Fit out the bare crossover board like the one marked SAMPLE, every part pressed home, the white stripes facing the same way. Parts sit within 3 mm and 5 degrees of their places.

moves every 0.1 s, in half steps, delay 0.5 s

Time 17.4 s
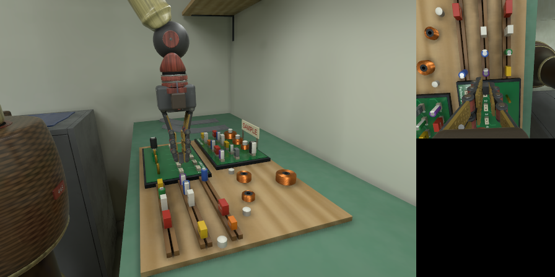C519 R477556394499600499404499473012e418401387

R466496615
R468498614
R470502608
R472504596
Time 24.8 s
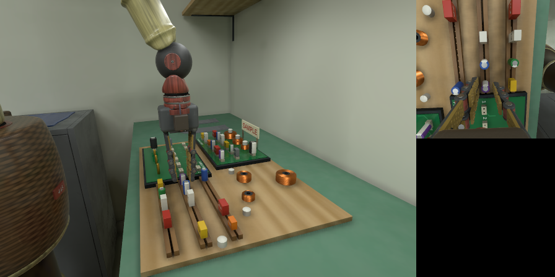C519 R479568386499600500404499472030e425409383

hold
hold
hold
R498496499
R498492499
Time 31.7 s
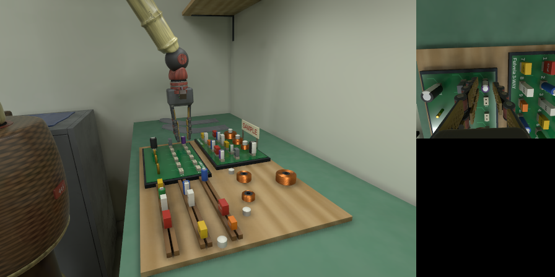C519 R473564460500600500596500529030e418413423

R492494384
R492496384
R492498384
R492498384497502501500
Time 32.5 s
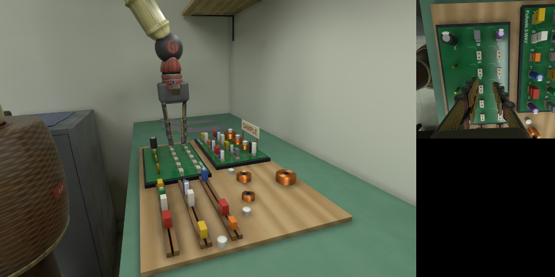C519 R471557428500600501596500529030e414403405

R492500384
R492502384
R492508393
R494512406
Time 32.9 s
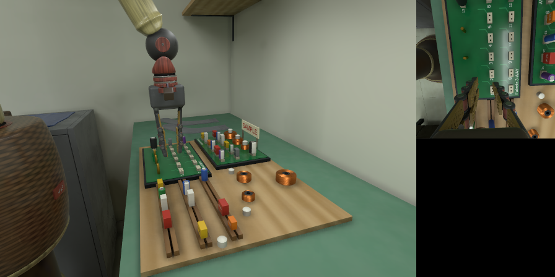C519 R470557404500600501596500528031e414401393

R495518436
R498518466
R497512489
R499502497
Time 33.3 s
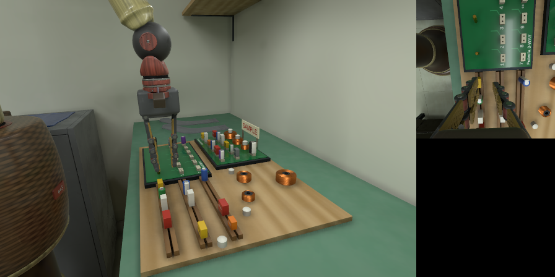C519 R469558382500600501596500528031e414400381

hold
hold
R498502499
R500510500
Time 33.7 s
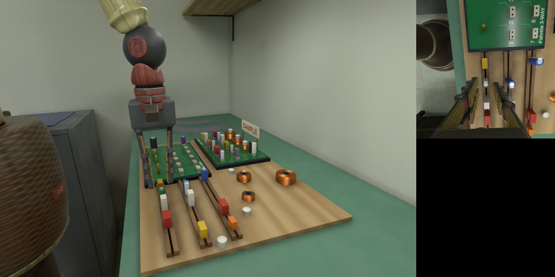C519 R468562370499600501596500528031e416402374

R498522499
R498530499
R498526499
R500518500501500498470
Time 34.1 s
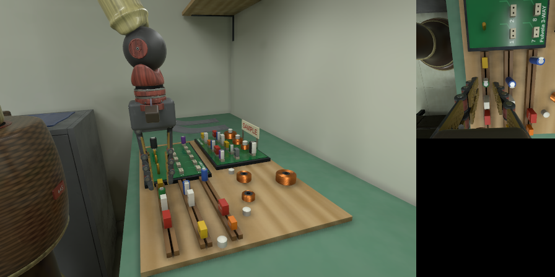C519 R468562370499600500596501528031e416402374

R498508499
R496504499500500500500
hold
hold
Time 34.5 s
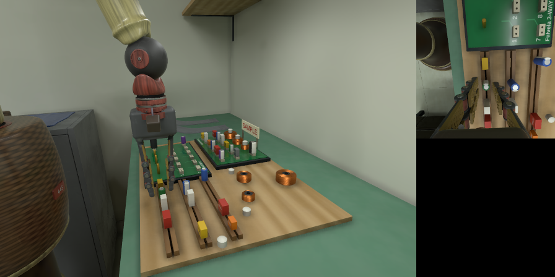C519 R468567370499600500596501528031e419405374

hold
hold
hold
hold
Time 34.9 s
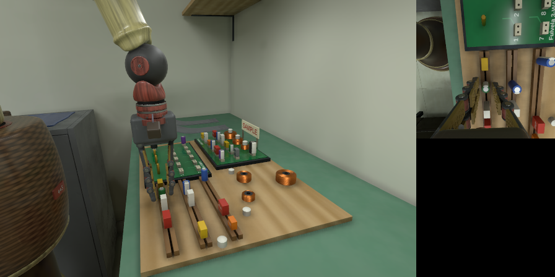C519 R468569370500600500596500528024e421407373

R497496501
R497492501
R498478499
R497464501
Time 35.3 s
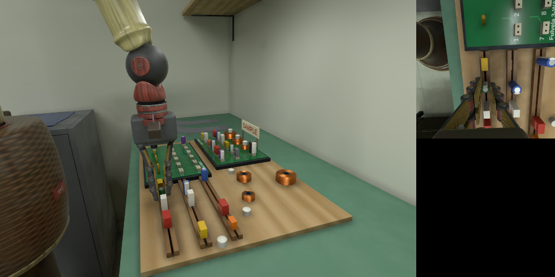C519 R468569370499600500596501528015e421407373

R498450512
R497446529
R496450560
R493464588
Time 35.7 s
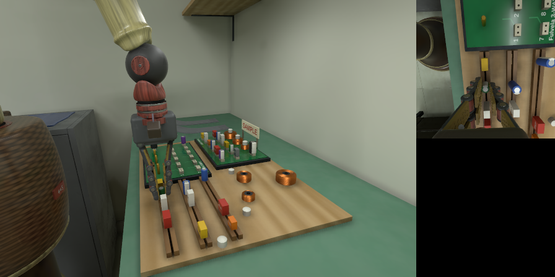C519 R468569370499600500596501528014e421407373

R493478609
R493488617
R491494621
R491496623
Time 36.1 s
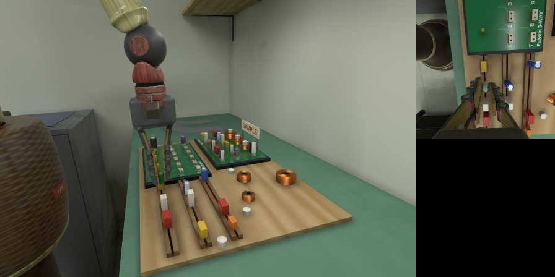C519 R468559374500600500596500528014e415401375

R491498621
R491498621
R491500621
R492500619
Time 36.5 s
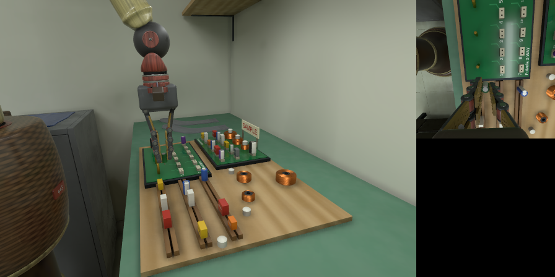C519 R467556395500600499596501528014e411398386

R492504613
R492506600
R494510572
R496512541
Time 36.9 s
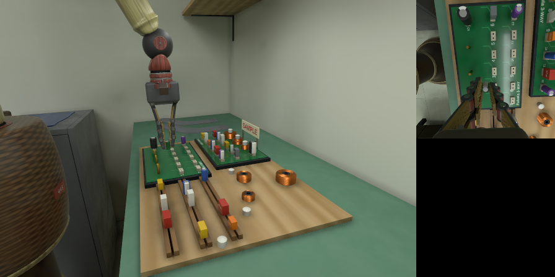C519 R465556420500600499596501528014e410399399

R500512515
R497508501
R499502497
hold
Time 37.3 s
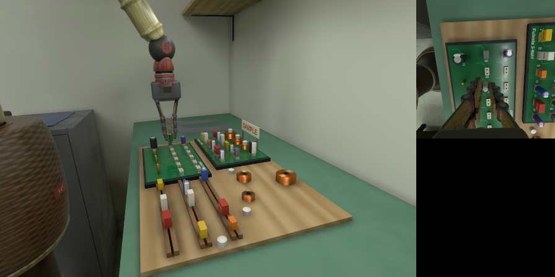C519 R464557442500600499596501528014e410402410

hold
R500508500500498500500
R501518498502496501500
R499522497
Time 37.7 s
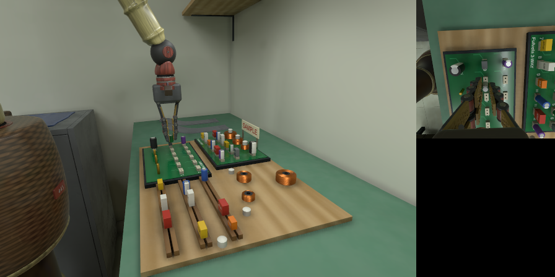C519 R463559445499600499596501528014e412405414

R499516497
R497512497
R499508497
R499508497
R499508497
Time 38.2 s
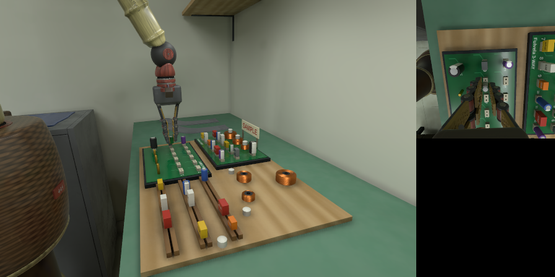C519 R463562446499600500596501529014e413406415

R499512497
R499512497
R497520497
R497524497
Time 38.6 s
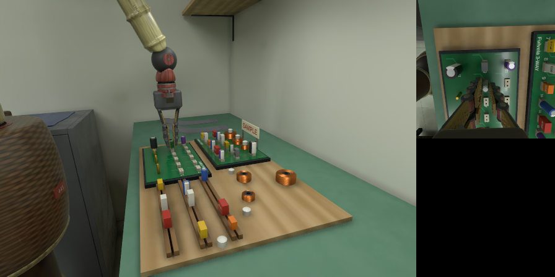C519 R464565445499600500596501529014e414408415

R495526496
R496524499
hold
hold
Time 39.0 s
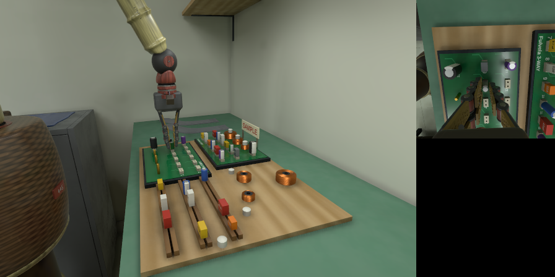C519 R464566445499600500596501529014e415409416

R496510499500500500516
R498500499
R498498499
hold
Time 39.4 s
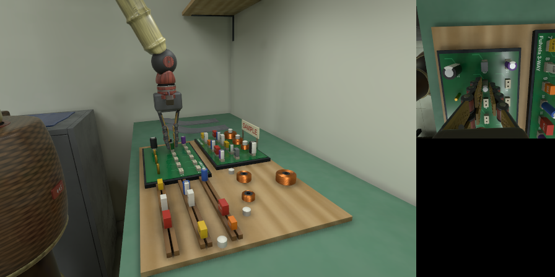C519 R464567445499600500596501529014e416410416

hold
hold
hold
R497492495
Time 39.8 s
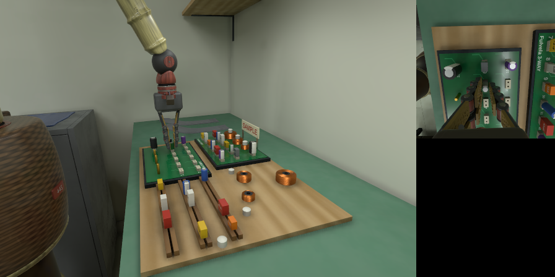C519 R464567445499600500596501530014e416410416

R497484495
R499474496
R500466492
R505462483
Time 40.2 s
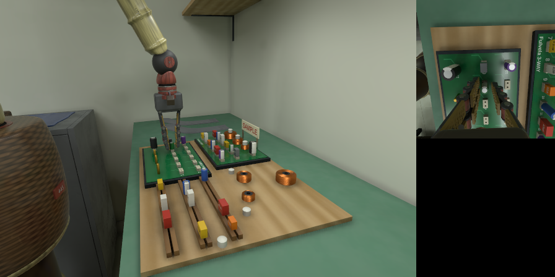C519 R464567446499600500596501530030e415410416

R517468459
R527476433
R536486411
R542492400
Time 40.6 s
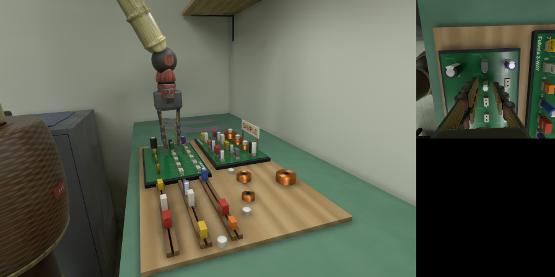C519 R464565445499600500596501529030e414408415

R543496396
R543496396498502499500
R543496396
R543496396
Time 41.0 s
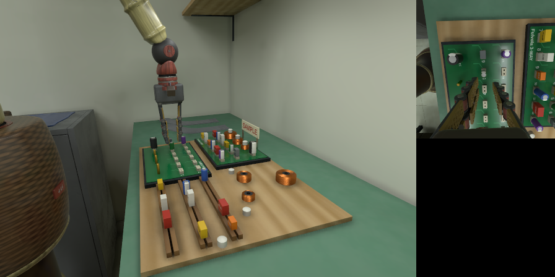C519 R466559440499600500596501530030e413404409

R543498396
R544498394
R544498394
R544498394
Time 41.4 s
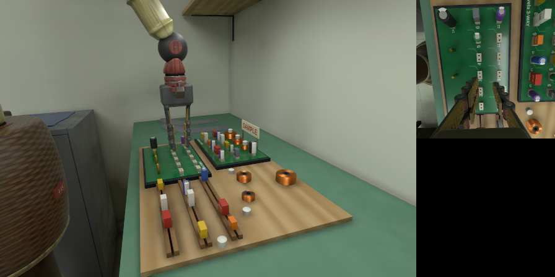C519 R476558418499600501596501529030e417404399

R543498396498502499500
R545498397
R543498396
R542500398499500497500
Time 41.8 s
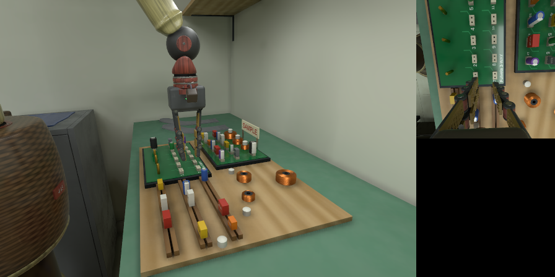C519 R485558398499600501596501529030e422406388

R538506407
R533512420
R523514446
R511514470
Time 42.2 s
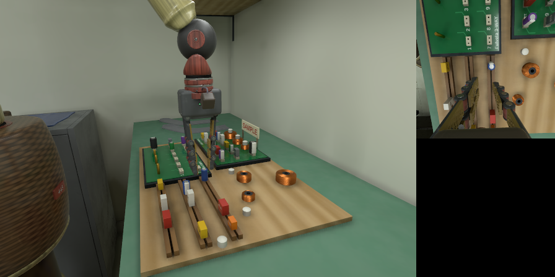C519 R494558377499600501596501528030e427409377

R501508490
hold
hold
hold
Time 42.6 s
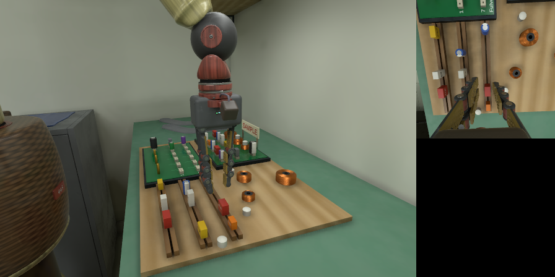C519 R502560358499600501596500528030e431414367

R499498502
hold
R499498504
hold
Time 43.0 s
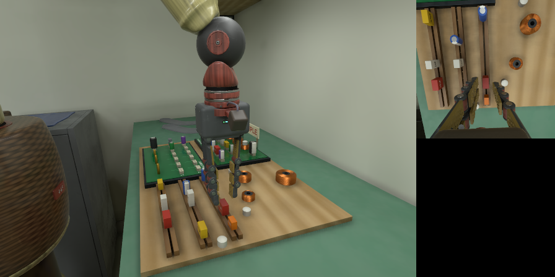C519 R504562354499600501596500528030e433416365

hold
hold
R497502501
R497510501
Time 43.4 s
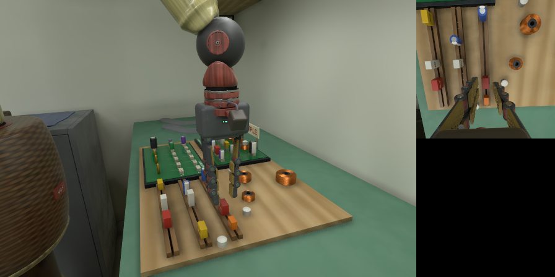C519 R504562354499600501596500528030e433416365

R497522501498502499500
R497528501
R497526501
R497518501500500500470
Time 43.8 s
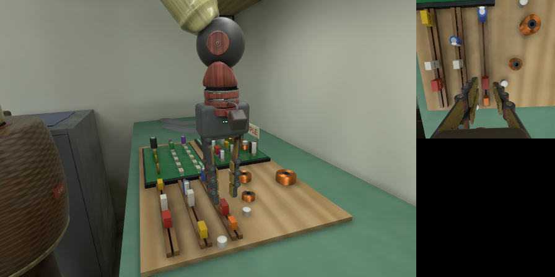C519 R504562354500600501596500528030e433416365

R497508501
R497504501
Re516498497
hold
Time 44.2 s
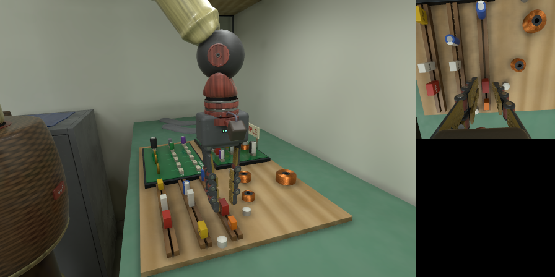C519 R504567354499600500596501527030e435419365

hold
hold
hold
hold
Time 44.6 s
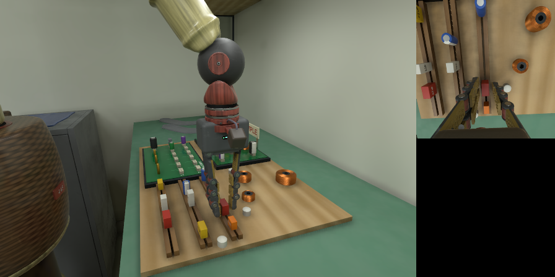C519 R504570354499600500596501527024e436421365

R497496501
R497492501
R497478501
R497462503
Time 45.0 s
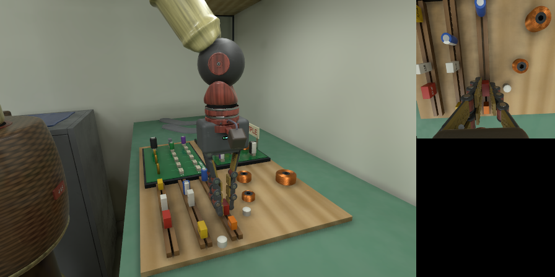C519 R504570354499600500596501527014e437420365

R494448513
R491444529
R482452557
R474464584
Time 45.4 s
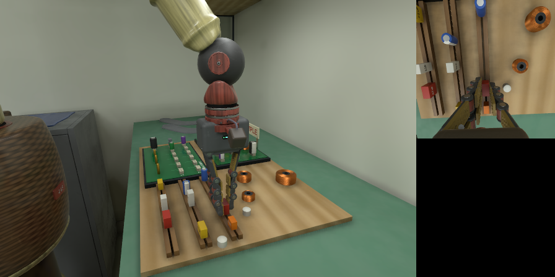C519 R504569354499600500596501527014e437420365

R470478604
R467486613
R463494616502498501500
R463496616
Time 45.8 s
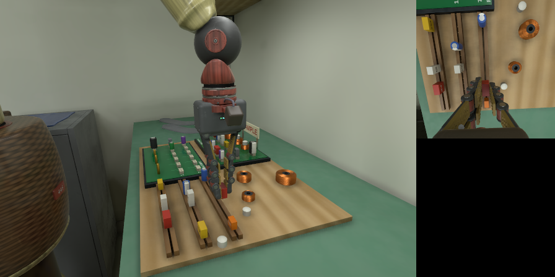C519 R503560358500600500596500527014e433414367

R464498614
R466496615
R464498614
R466498615
